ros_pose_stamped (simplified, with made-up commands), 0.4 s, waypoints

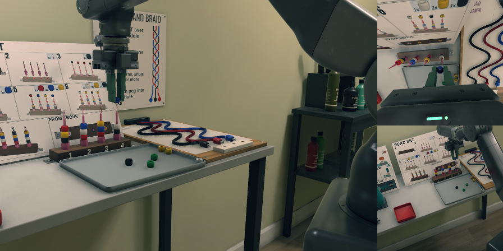R 723 -175 142, 0 0 -100, -27 -96 0, 16. Camera 96 579 272, 47 -86 -20, -88 -48 3
pose: {position: {x: 0.7226, y: -0.1753, z: 0.1421}, orientation: {x: -0.991, y: 0.137, z: 0.001, w: 0.000}}
gripper: {position: 0.0158}

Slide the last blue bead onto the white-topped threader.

pose: {position: {x: 0.7284, y: -0.1842, z: 0.1406}, orientation: {x: -0.990, y: 0.138, z: 0.000, w: 0.000}}
gripper: {position: 0.0122}
